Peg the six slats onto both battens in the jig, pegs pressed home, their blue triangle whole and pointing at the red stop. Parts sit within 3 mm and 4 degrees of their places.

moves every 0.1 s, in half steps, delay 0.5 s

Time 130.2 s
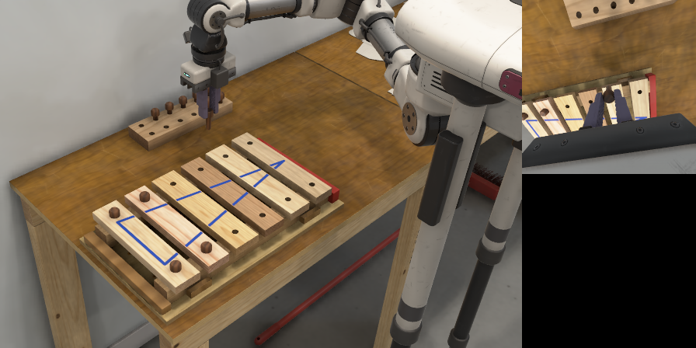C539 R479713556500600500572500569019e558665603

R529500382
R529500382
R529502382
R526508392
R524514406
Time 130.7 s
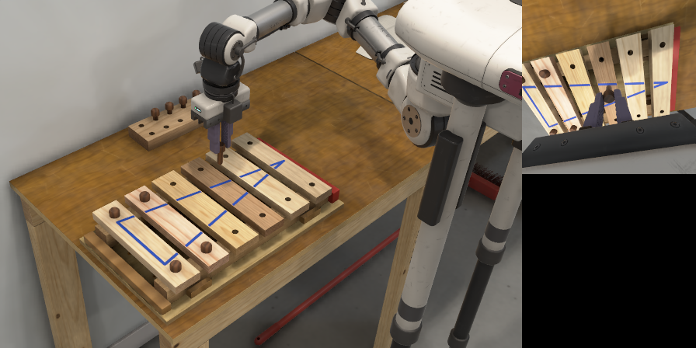C539 R487713526499600501573500569019e546661597

R516518439
R508518468
R502514490
R499510498
hold
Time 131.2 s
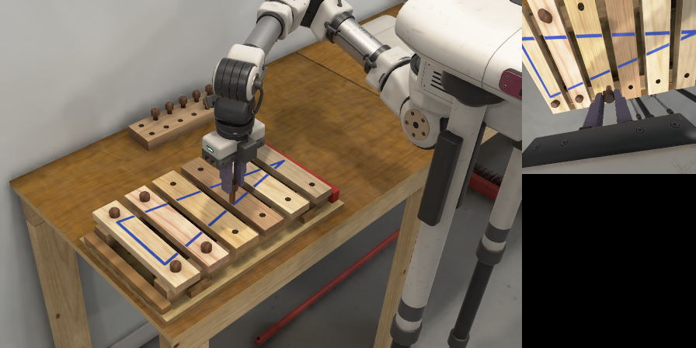C539 R494714497500600501572500569019e529656583

hold
hold
R499512498
R497526499e493520499
R497532499
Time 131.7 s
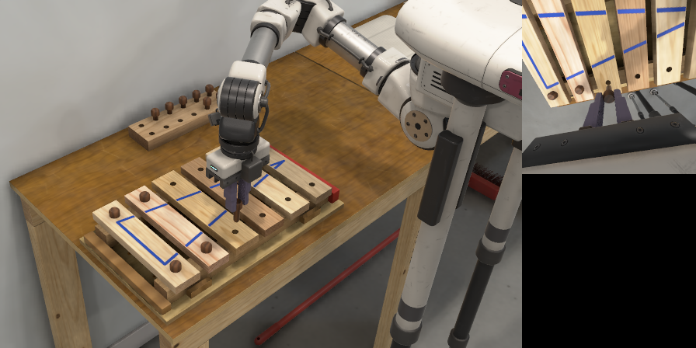C539 R496718491500600500572500569019e524657577

R498528501
R500524500
R502526499
R500534500
R499540498
R499542498
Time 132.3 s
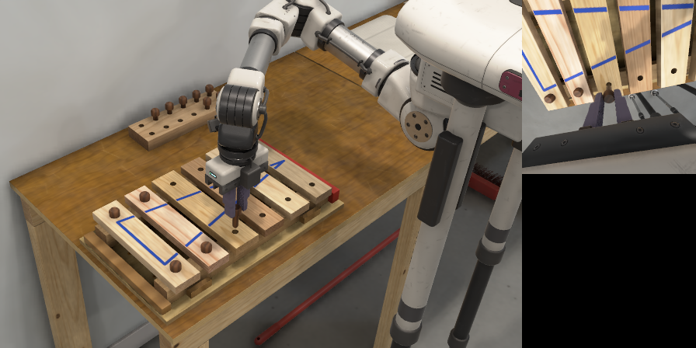C539 R495722491500600500572500569019e523660577

R499540498
R500534500
R500524500
hold
hold
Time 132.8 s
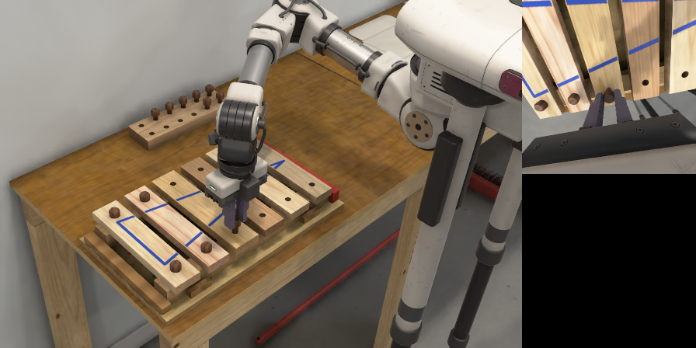C539 R495730491500600501572500569019e521664577

R499508498
R500502500499500498512
R500500500
hold
hold
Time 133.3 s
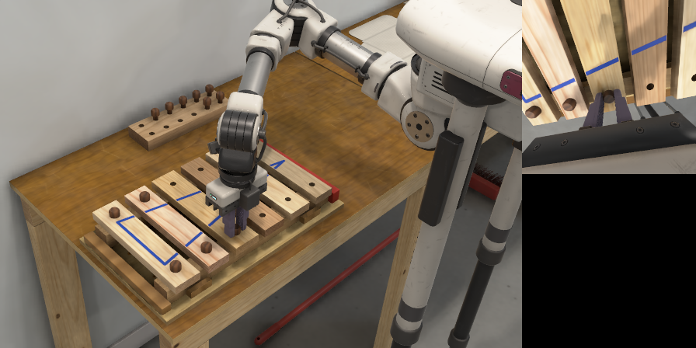C539 R495734491499600501572500569019e521665577

hold
hold
hold
hold
R500486500
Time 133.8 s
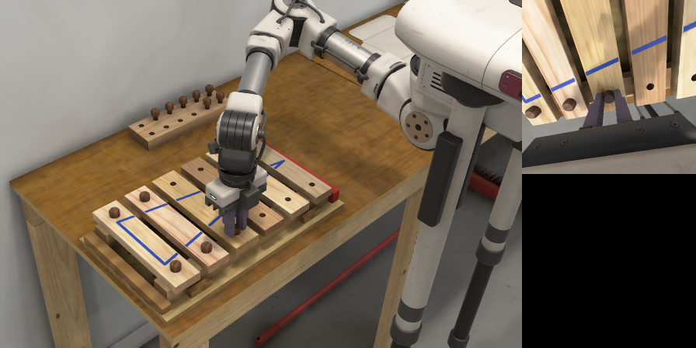C539 R495734491500600500572500569023e521665577

R500468500
R499440503
R494420511
R479424543
R464446580
R452472604
R450488609
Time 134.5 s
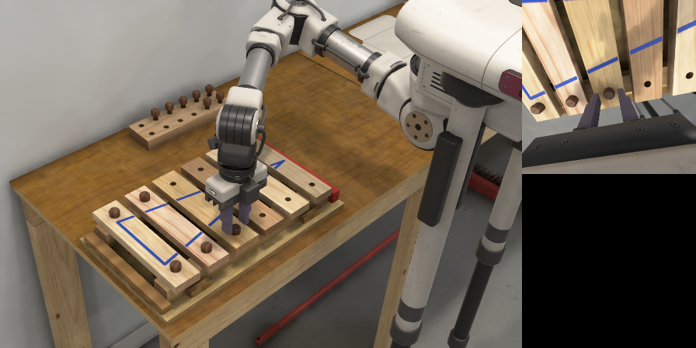C539 R495729491500600500572500569031e521664577

R448496610
R449500612
R447500613
R449502612
R448500610
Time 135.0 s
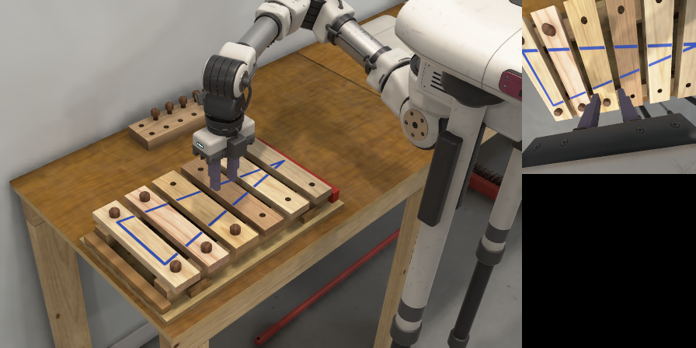C539 R486715510500600500572500569031e533660588

R448500610
R447500611
R448500610
R449500612
R447500613
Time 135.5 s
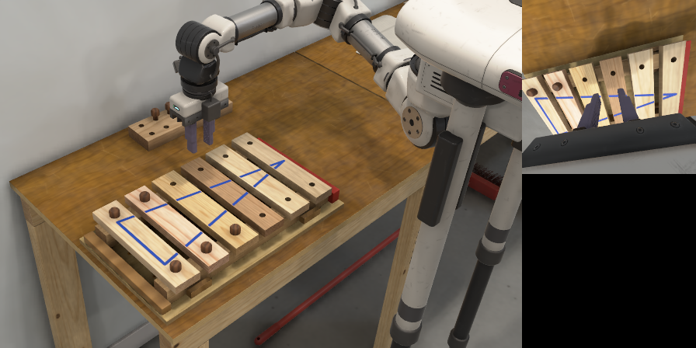C539 R474715538500600500572500569031e544664596

R447502611
R446504609
R449516608
R451532601
R461558577
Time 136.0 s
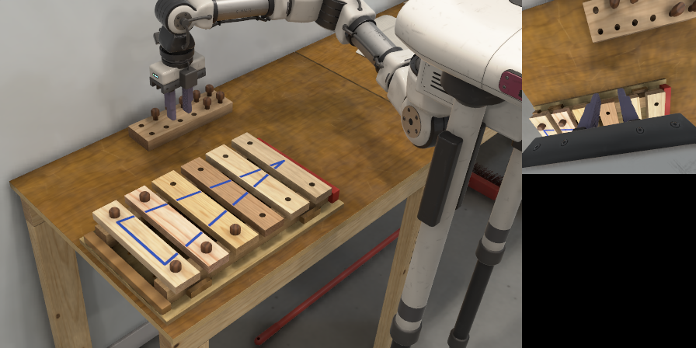C539 R462715564500600500572500569031e546666598

R472576548
R486566523
R494542507
R498520501
R500512500500500500500
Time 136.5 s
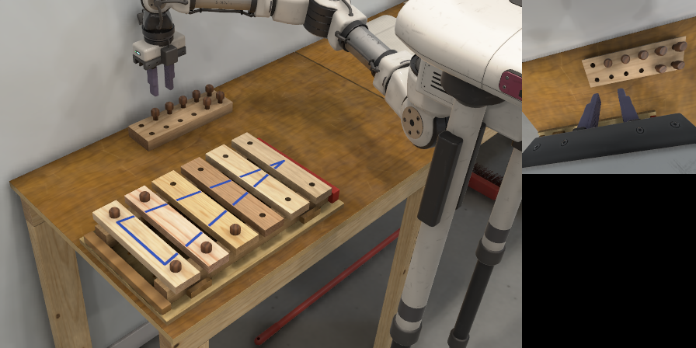C539 R450720591500600500572500569031e541669595

hold
hold
hold
hold
hold
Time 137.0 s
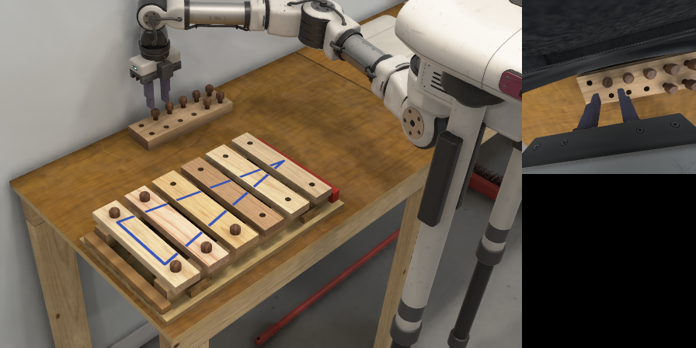C539 R447732595500600501572499569031e538675594

R492502508
R485504515
R486514512
R492524508
R496530502
R498530501
R500524500
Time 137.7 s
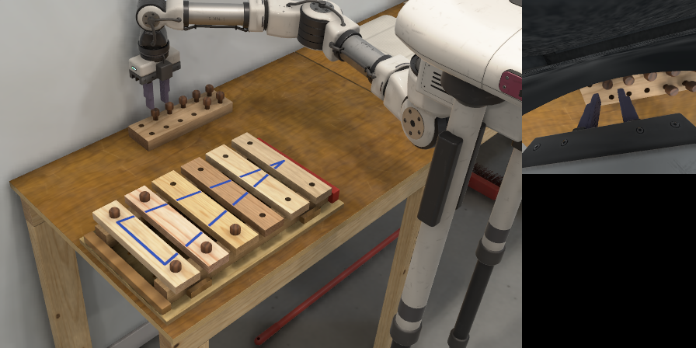C539 R446732596500600501572499569031e538676594

R501516502
R500508500
hold
hold
R500500500500500500469
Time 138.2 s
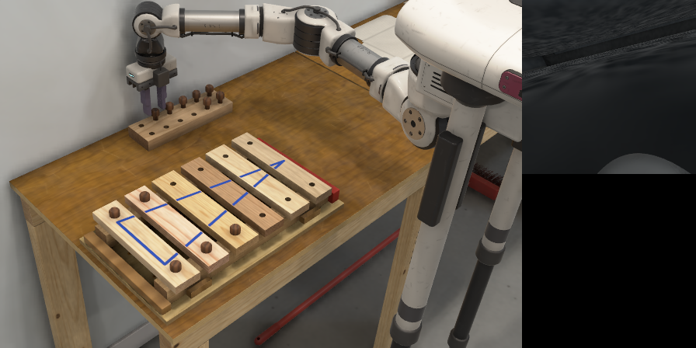C539 R445739597501600500572499569031e535679593

hold
hold
hold
hold
hold
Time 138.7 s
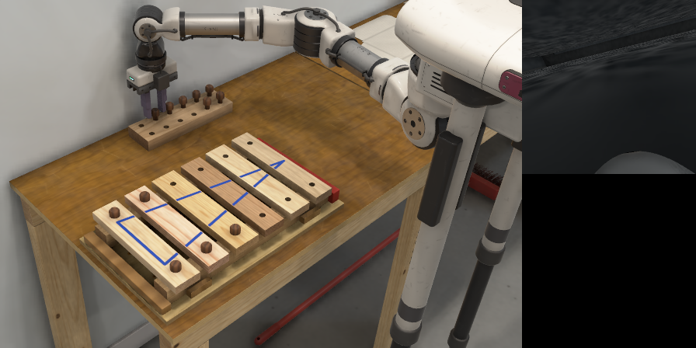C539 R445740597500600501572499569031e535680593

R500490500
R502474499
R502450499
R502428495
R504410479
R510404457
R518418430
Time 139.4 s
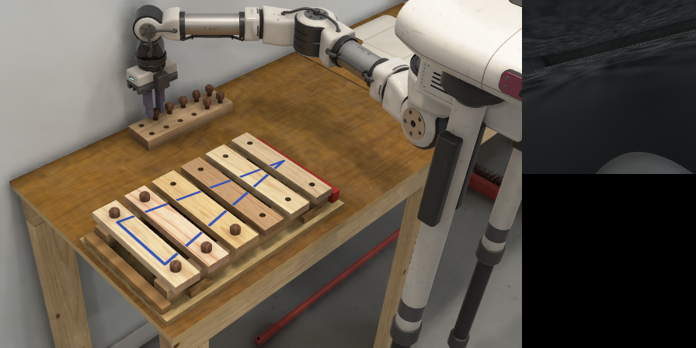C539 R445740597500600501572499569020e535679593

R525442405
R528470391
R529488386
R530498384
R531500381
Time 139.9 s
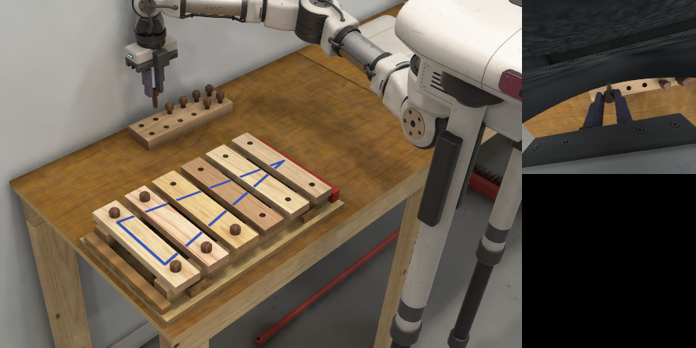C539 R446719592500600501572500569020e537668593

R529502382
R529502382
R530502384
R529502386
R525508399
